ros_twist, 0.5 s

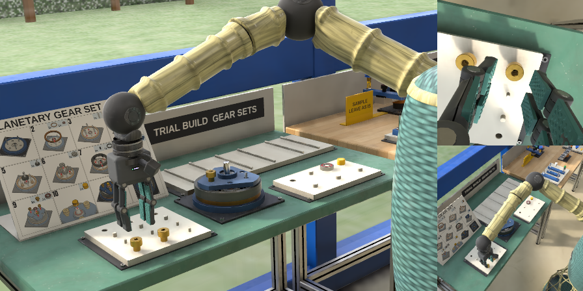R 711 195 94, 0 -1 -100, 35 94 -1, 42. Camera -224 1076 615, 59 -75 -28, -79 -61 -6

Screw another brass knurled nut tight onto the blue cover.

twist: {linear: {x: -0.002, y: 0.013, z: -0.018}, angular: {x: 0.01, y: 0.00, z: 0.07}}
gripper: {position: 0.042}
